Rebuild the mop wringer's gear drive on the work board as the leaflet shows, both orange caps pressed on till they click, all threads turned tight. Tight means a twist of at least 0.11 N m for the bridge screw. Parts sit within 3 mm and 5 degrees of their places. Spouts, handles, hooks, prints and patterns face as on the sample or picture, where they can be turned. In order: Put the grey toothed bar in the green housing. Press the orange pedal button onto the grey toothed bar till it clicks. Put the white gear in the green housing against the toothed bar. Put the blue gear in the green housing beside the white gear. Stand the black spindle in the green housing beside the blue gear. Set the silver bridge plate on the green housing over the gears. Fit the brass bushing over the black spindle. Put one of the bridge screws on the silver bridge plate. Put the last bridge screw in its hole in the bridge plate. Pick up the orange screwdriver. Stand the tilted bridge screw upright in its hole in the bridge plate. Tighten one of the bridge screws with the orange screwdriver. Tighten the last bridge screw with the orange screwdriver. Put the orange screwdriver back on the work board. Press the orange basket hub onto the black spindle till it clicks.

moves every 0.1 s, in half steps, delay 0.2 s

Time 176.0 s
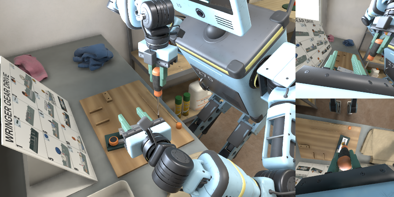C539 R504608401501600499578499438029e474565472 L482609370452507588588501548045e577641327

R463498487502406501500e491524489
R463498487501406503500e494516491
R461500486499402502500e492520490
R460500485500400500500e492526487
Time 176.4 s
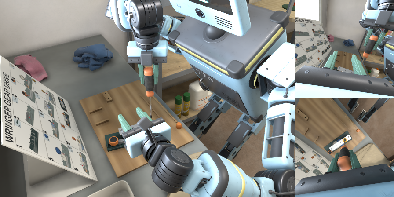C539 R496607398501600500600499500029e471570469 L482609370452507588588501548045e577641327

R458502487500400500500e493526481
R460500485500400500500e496522485
R457500485499400502500e497518486
R457500485499400502500e500518483
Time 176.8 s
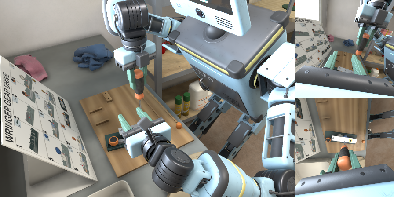C539 R487607395502600500574499567029e470576467 L482609369452507588588501548045e577641327

R457500485501400503500e502516487
R457500485501400503500e504512483
R457498485499400502500e504508486
R465506488500416500500e504500493 L492502516
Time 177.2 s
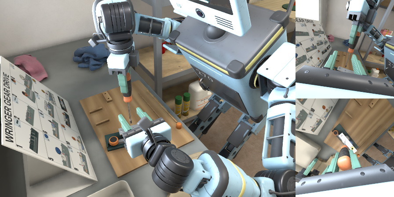C539 R479607392501600500519499598029e470580464 L482609370452507588588501548045e577641327

R473514489500438500500e505490503 L481502535
R484512494499464502500e502490504 L470504555
R494506498499486502500e499496504 L465506566
R500500500 L464504568
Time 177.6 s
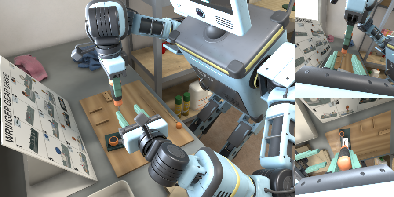C539 R471609389501600501456500590029e471580462 L480609375453507588588501548045e576641327

L467502560
L472504549
L478504540500500500460
L487502527500500500460
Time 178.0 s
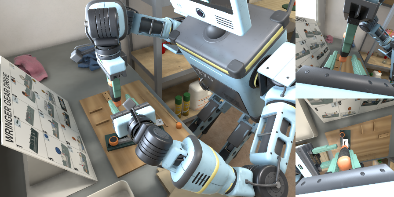C539 R471609390500600500453500588029e471579462 L472610388453507588588501547045e568642332

L495500511500500500460
L501500503500500500490
L501500503500500500490
L499500502500500500490
R501500498498500499500
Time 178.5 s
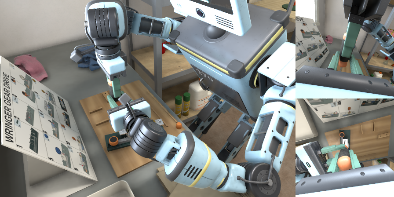C539 R471609390500600501453500588029e471579462 L470611392452507588588501548031e564642334

hold
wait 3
R502500497500500500513
hold
hold
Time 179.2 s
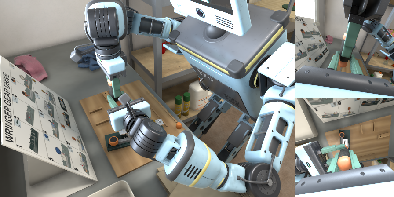C539 R470609390500600500453500588029e470579462 L470611392452507588588501548031e564642334

R499500502498500499500
R499492502
R500472500
R503448499
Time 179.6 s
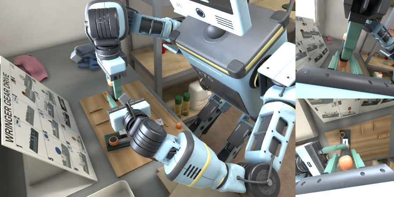C539 R471609389500600500453500588042e471579462 L470611393453507588588501548031e564642334

R502430501 L503500499
R495426511500498500500
R480438533500492500500e510466517
R464460560500486500500e484472549
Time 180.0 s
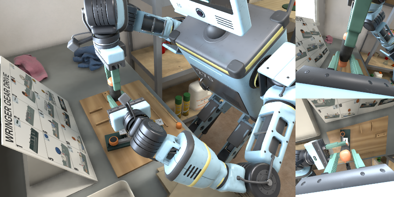C539 R471599390501600500453500588042e475575460 L470611393453507588588501547031e564642334

R449482584500482500500e462484578 Le501496496
R442496593500478500500e452498589 L501502510497500498500
R441504595500476500500e455506592 L510504528486500493500
R444514595500478500493e459510590 L523508549475500488500
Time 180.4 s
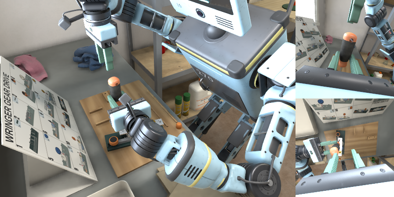C539 R464590401501600500445500584042e472569470 L470611393453507588588501548031e565642333

R446530591500480500500e460524589 L530512566466500482500
R450544582500482500500e463536584 L535512574463500480500
R454560572503484499500e469542575 L535514577460500478500
R458568566503484499500e474546571 L536514575460500478500
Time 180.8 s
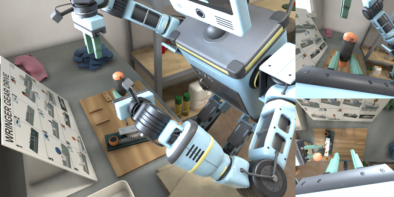C539 R451593421500600499432501573035e463572490 L474613402454525585588501548031e564634330

R461574561500486500500e478546572 L538516576460500478500
R463576562500486500500 L537524573458500477500
R464576560500486500500 L536536568456500475500
R463578559500486500500 L535550559455500474500
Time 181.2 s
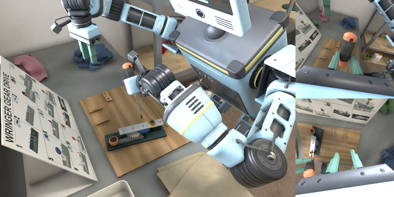C539 R442607436501600500424500565035e457582506 L482616419460556573588501547031e558616331

R463576559500486500500 L530562552455500474500
R466570554500488500500 L529572543455500474500e444446566
R475552541500492500500 L528576538456500475500
R484530523500494500500 L525576534455500477500
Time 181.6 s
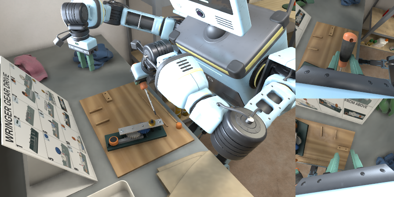C539 R435624449500600500417500556035e455592520 L489627432473583549588501547031e546601342

R493512510 L525576534455500477500
L524572533460500478500
R500500500 L520570528467500480500
L514566519476500486500e472504563
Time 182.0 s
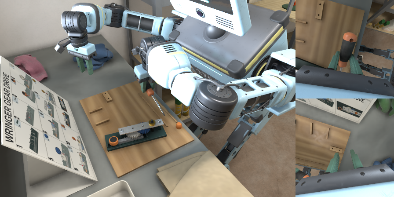C539 R431632455501600500415501552035e455597525 L495644439489598518588501548031e534594359

L509558508487500494500e484510535
L503544502
L500532500
L500520500
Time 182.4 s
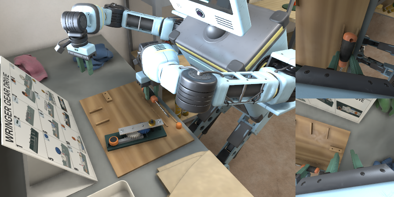C539 R431632455501600500415500552035e455597525 L498658443499600499588501548031e528595373

hold
L502506501
hold
hold
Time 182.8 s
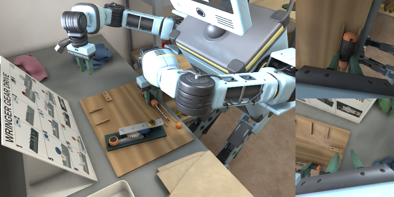C539 R431632455501600500415500552035e455596525 L498662443498600499588502548031e527598372

L502506501501500498510
L502506501501500498509
hold
hold
hold
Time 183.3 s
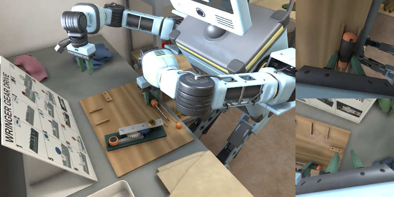C539 R431632455501600500415500552035e455597525 L498663443499600500588501548040e527598372

hold
L498478499
L498452499
L501428496
L504420483
L511424455e528456461
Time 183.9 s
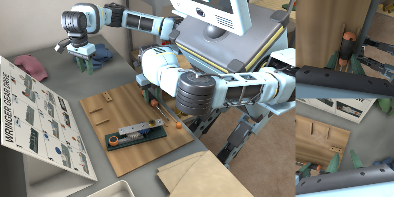C539 R431632455501600500415500552035e455596525 L498658443499600500588501548040e528596372

R504502498 L520436424
R524506485 L526450400
R548512472e500492493 L529460389
R570520460 L531466386
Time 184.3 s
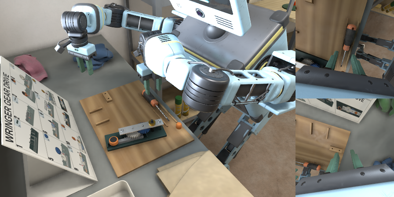C539 R431632455501600500415501552035e455597525 L500642434499600499588501548040e534588364

R583522455 L531466386e574490419
R589524454 L530466388
R588524451 L531466386
R588524451 L531468386
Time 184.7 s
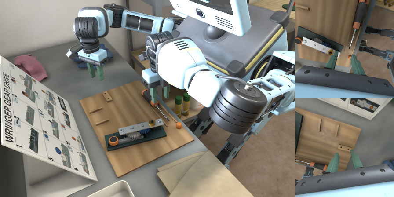C539 R445636447500600500415500552035e454596522 L507634410499600500588501548040e548586345

R588524451e494498448 L528468386
R587524453e497490443 L528466386
R587524453 L530466388e582502461
R588524451 L533466387e579500469
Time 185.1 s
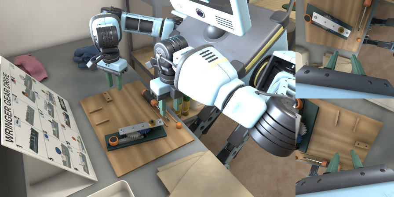C539 R464641437500600500415500552035e453596513 L513627385499600500588501548040e566588331

R588526451 L531466386
R588526451500500500500 L529466385e570496482
R588524451 L528468391e566488489
R589524454 L523474416e548492494
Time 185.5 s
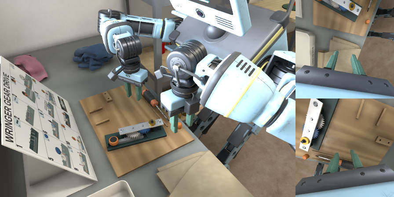C539 R483646427501600500415500552035e453595498 L519619361499600500588501548040e583589323

R587524453 L515484445
R587524453 L506492473
R588524451
R588526451e541504414
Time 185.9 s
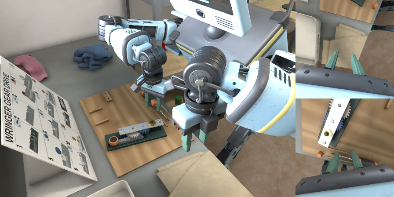C539 R502651417500600500415500552035e457595479 L524614342499600500588501548040e593588321

R581526455e545500422
R552524472e529508450
R519520489e511514481
R501510498e501504496
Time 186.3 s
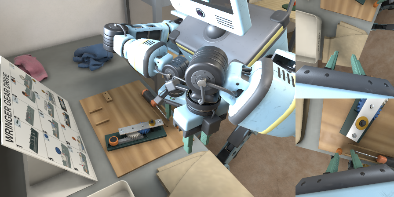C539 R521656406500600500415500552035e466596460 L524613341499600499588501548040e594587321

Re502500501
hold
R500500500
L500502500
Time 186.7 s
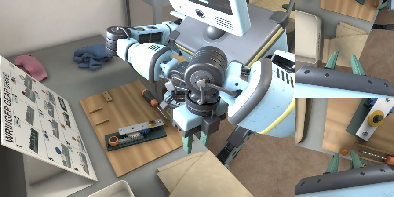C539 R524659405500600500415500552035e467597457 L524613341499600499588501548040e594587321

hold
hold
R500510500
R500522500
R500524500
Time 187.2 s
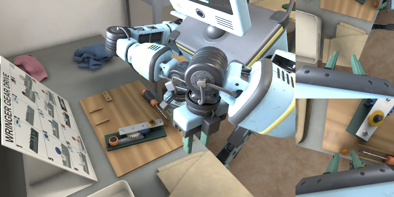C539 R524659405501600500415501552035e467597457 L524613341499600499588501548040e594587321

R500518500
R499512502
hold
R500500500
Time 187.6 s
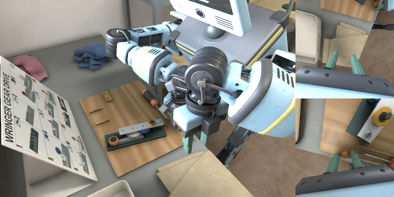C539 R524663405501600500415501552035e467600457 L524613341499600499588501548040e594587321

R500500500500500500465
R500500500
R500500500
hold
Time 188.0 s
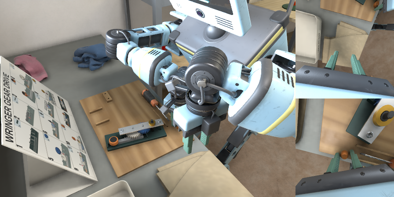C539 R524664405501600500415501552025e467600457 L524613341499600499588501548040e594587321

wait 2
R494476498
R483452496
R459438489
R434432484
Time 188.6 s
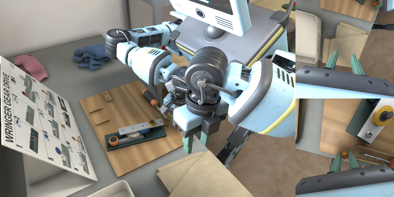C539 R523662405501600500415501552021e467600457 L524613341499600499588501548040e594587321

R420432482e485470536
R417440480e489474531
R426464481e491490520
R440490486e493498514
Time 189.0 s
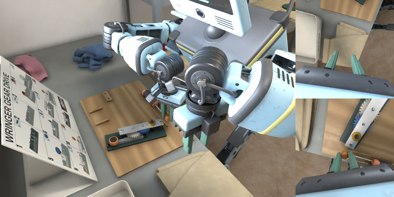C539 R511648402501600500415501552021e464594464 L524613341499600499588501548040e594587321

R465510491e494504508
R488518497e497510501
R500514500
hold
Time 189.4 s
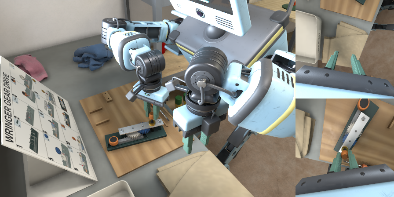C539 R498645399501600500415501552021e462593467 L524613341499600499588501548040e594587321

hold
R500500500
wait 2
R500502500
R500504500
R500508500
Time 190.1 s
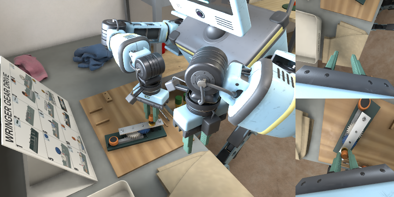C539 R498647399500600500415500552021e462594467 L524613341499600499588501548040e594588321

R500512500
R500514500
R500516500
hold
